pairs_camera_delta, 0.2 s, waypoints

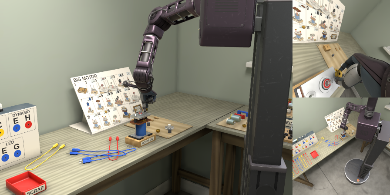R -2 51 1514, 0 97 26, 28 -25 93, 7, tips 12 26 104, 13 53 105, 5 38 53, -8 36 47, -19 35 42. Base. Camera 599, 0 -97 -26

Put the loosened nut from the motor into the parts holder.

position x=+0 y=-3 z=-2 rotation rx=-0.1 ry=-0.9 rz=+0.1 grip=-7 thumb thumb_x=+1 thumb_y=+9 thumb_z=-2 index index_x=+2 index_y=-11 index_z=-3 middle middle_x=+0 middle_y=+0 middle_z=+0 ring ring_x=+0 ring_y=-1 ring_z=+0 little little_x=+0 little_y=+0 little_z=+0 | base forward=+0 left=+0 turn_left=+0.0
